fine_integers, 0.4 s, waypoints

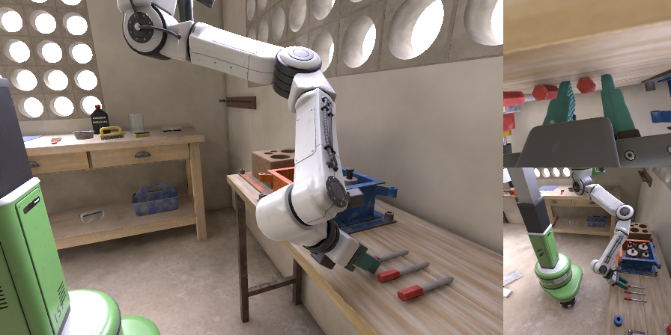R 662 -414 19, 80 -1 -60, 1 100 0, 31. Base. Camera 304 -742 335, 34 90 -27, 93 -36 -3
66175,-41402,1896,149,22144,-51,3071,0,0,0

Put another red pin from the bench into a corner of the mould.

66216,-41401,1869,150,22152,-59,0,0,4,0
